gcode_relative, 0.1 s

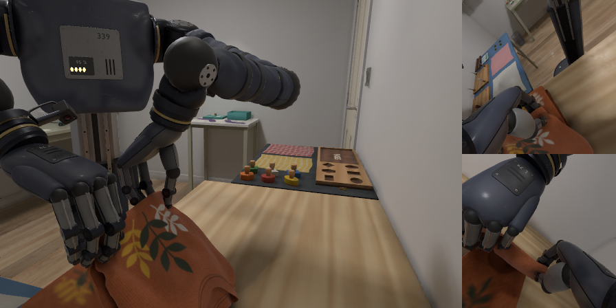R 541 -41 164, 16 15 -98, 69 69 21, 2, tips 12 43 122, 19 60 126, 3 61 126, -13 53 122, -27 54 110. L 449 60 165, 15 14 -98, 69 69 21, 1, tips 19 -43 122, 19 -59 126, 4 -58 125, -12 -53 122, -28 -54 109. Base. Camera 890 -53 355, -85 46 -24, 47 88 1

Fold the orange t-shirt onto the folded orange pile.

T1 G91 G1 X-3.0 Y-3.2 Z-3.8 A0.5 B-0.5 C0.0 S0.0
T2 G91 G1 X-4.2 Y-3.2 Z-4.2 A0.2 B-0.9 C-0.1 S0.0
